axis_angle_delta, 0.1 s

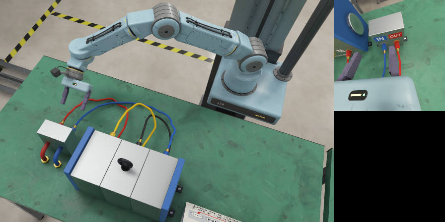R 518 -593 152, 89 2 -46, 1 -100 -2, 68. Base. Camera 965 -96 1069, -51 -13 -85, -34 94 6

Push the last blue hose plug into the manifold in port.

position: -1.2 -0.9 2.4; rotation: -0.06 -1.00 -0.01 2.0; gripper: 7.2
base: 0.0 0.0 0.0
